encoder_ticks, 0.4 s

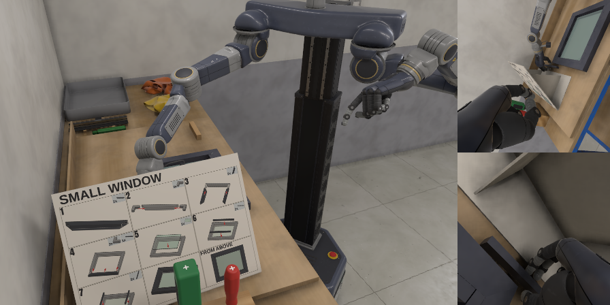R joints 13 76 -96 25 109 -36 -61, 753 -154 36, 28 -20 -94, 58 81 0, 21, tips 15 29 124, 24 65 125, 6 66 125, -10 40 66, -21 39 60. L joints 95 86 -57 115 113 -72 -45, 400 303 330, 42 8 -90, -47 87 -14, 0, tips 33 -78 95, 29 -110 121, 6 -40 64, -10 -38 58, -22 -37 54. Torso joints 627. Base. Camera 1279 430 749, -73 -45 -51, -52 85 -1
2197,2910,961,2327,3288,1635,1356,21,15,29,124,24,65,125,6,66,125,-10,40,66,-21,39,60,3133,3029,1398,3358,3339,1228,1535,0,33,-78,95,29,-110,121,6,-40,64,-10,-38,58,-22,-37,54,627,0,0,2048

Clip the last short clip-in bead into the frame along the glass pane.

2196,2909,961,2324,3288,1635,1354,11,15,34,124,24,59,125,6,60,126,-10,40,66,-21,39,60,3132,3029,1397,3357,3339,1229,1536,0,33,-78,95,29,-110,121,6,-40,64,-10,-38,58,-22,-37,54,627,0,0,2048
